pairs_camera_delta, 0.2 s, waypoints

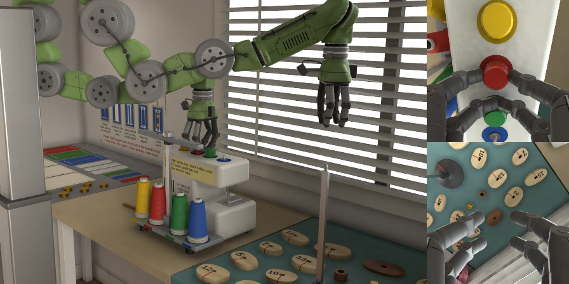R 291 -55 1235, -1 98 22, -3 -22 98, 30, tips 19 -23 147, 18 23 146, -18 23 146, -18 -23 146. L -34 19 1528, -1 97 23, 73 -15 67, 24, tips 19 17 144, 18 -23 145, -18 -5 141, -18 5 141. Base. Camera 606, 1 -98 -22

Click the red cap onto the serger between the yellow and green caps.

R: position x=+2 y=+1 z=+0 rotation rx=+0.0 ry=+0.0 rz=+0.1 grip=+1 index index_x=+0 index_y=+0 index_z=+0 middle middle_x=+0 middle_y=+0 middle_z=+0 ring ring_x=+0 ring_y=+0 ring_z=+0 | L: position x=+1 y=+2 z=+0 rotation rx=+0.0 ry=+0.1 rz=-0.2 grip=+1 thumb thumb_x=+0 thumb_y=+1 thumb_z=+0 index index_x=+0 index_y=+0 index_z=+0 middle middle_x=+0 middle_y=-1 middle_z=-1 ring ring_x=+0 ring_y=+1 ring_z=-1 | base forward=+0 left=+0 turn_left=+0.0
